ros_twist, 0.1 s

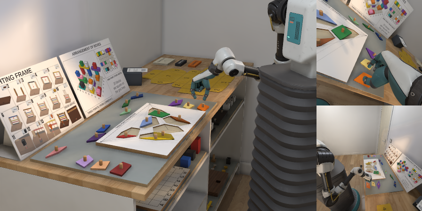R 295 -346 938, 1 0 -100, 71 -70 1, 17, tips 15 24 124, 15 70 125, 6 43 74, -10 40 66, -21 39 59. Base. Camera 1011 1347 1567, -27 -90 -34, -96 29 0

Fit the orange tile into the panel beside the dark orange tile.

twist: {linear: {x: -0.064, y: -0.046, z: -0.041}, angular: {x: 0.01, y: 0.01, z: -0.48}}
gripper: {position: 0.018}
thumb: {thumb_x: 0.000, thumb_y: 0.000, thumb_z: 0.000}
index: {index_x: 0.000, index_y: 0.000, index_z: 0.000}
middle: {middle_x: 0.000, middle_y: 0.000, middle_z: 0.000}
ring: {ring_x: 0.000, ring_y: 0.000, ring_z: 0.000}
little: {little_x: 0.000, little_y: 0.000, little_z: 0.000}
cmd_vel: {linear: {x: 0.000, y: 0.000}, angular: {z: 0.00}}
